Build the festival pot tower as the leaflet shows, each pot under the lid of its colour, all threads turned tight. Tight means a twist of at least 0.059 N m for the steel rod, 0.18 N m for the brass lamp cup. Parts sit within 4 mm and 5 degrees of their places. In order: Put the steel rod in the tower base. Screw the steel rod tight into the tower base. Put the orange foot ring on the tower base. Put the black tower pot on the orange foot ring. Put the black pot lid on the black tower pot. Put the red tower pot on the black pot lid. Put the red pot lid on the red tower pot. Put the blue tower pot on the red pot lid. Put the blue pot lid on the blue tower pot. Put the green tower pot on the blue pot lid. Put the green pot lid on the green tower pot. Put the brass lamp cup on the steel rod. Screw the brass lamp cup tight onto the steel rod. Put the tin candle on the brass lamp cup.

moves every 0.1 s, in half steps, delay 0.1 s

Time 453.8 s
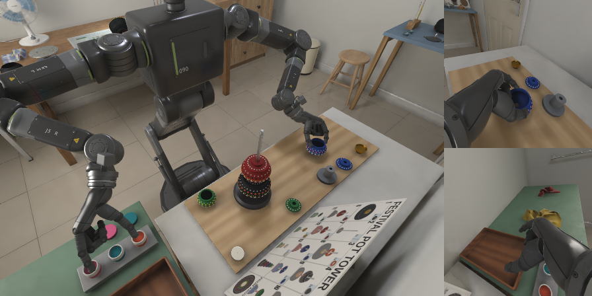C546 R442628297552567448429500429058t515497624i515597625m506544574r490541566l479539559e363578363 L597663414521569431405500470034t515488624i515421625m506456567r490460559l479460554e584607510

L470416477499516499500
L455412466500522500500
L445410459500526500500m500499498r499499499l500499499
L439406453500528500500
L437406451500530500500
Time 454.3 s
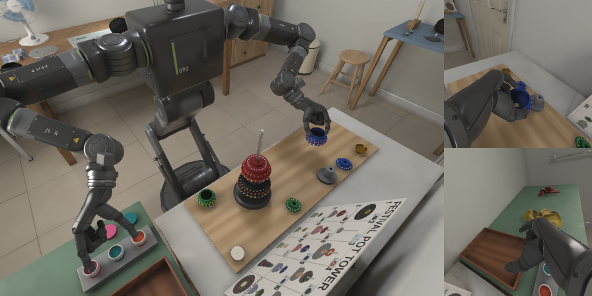C546 R441628297552567448429500429058t515497624i515597625m506544574r490541566l479539559e363578363 L589643408512569429401500483034t515488624i515421625m506456564r490459557l478459552e587601510

L437406451500532500500r500498499e516480463
L438406452500532500500e516478457
L438406452500532500500e516478452
L438406452500530500500e516478443
L437406451500530500500e515476435
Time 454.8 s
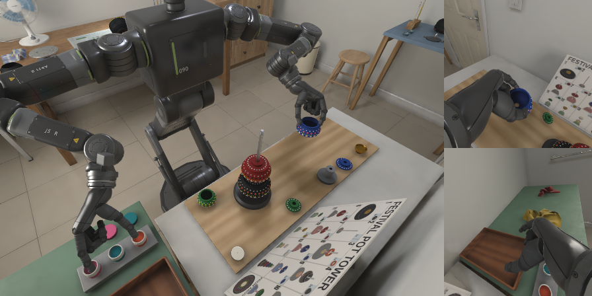C546 R441628297552567448429500429058t515497624i515597625m506544574r490541566l479539559e363578364 L573621397494569428400500508035t515487624i515421625m506455563r490457556l478458551e590597500

L437406451500530500500e514472430
L437406451500532500500e510470429
L437406451497532500500e507464429
L435416452499528501500
L434432451500526500500
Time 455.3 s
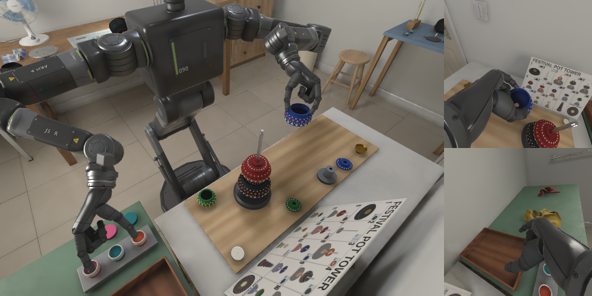C546 R441628297552567448429500429058t515497624i515597625m506544574r490541566l479539559e363578363 L556599385476569432406500533035t515487624i515421625m506455563r490457556l478458551e593590483

L434452451500522500500
L432472449499518501500
L434488451499514501500
L435496452499512501500e477496423
L441500458500510500500e477494434
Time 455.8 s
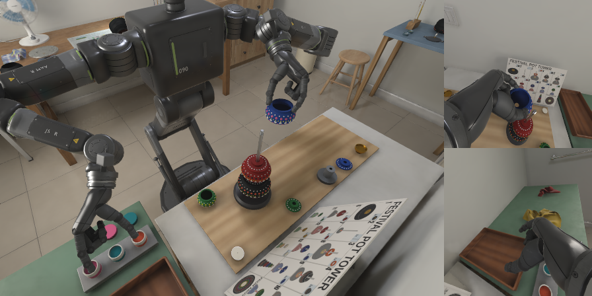C546 R441628297552567448429500429058t515497624i515597625m506544574r490541566l479539559e363578363 L539589373464569437413500549035t515487624i515421625m506455563r490457556l478458551e590586463

L454500467500508500500e480494448
L470500480
hold
hold
hold
